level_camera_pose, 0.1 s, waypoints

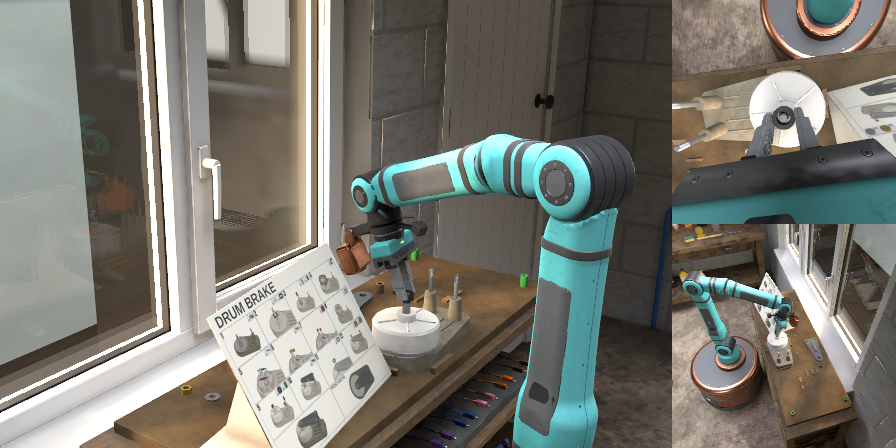R 151 688 1663, 29 95 -15, -48 0 -88, 29. Base. Camera 1564, 0 31 95, 100 -1 0
R538672666529595485452500412029 B500500500

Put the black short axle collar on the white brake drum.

R538678666528595484452500412000 B500501500
